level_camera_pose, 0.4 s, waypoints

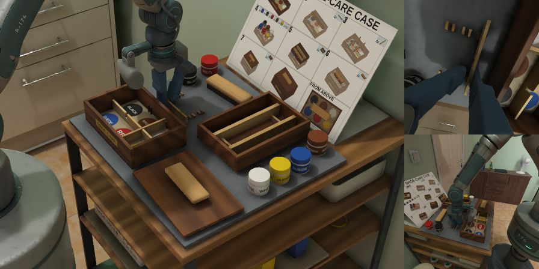R -89 1003 1338, 0 100 0, -82 0 -58, 13. Base. Camera 1035, 0 64 77, 100 0 0
R478751585500600500418500442013 B500500500

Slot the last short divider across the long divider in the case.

R478751585500600500419500442000
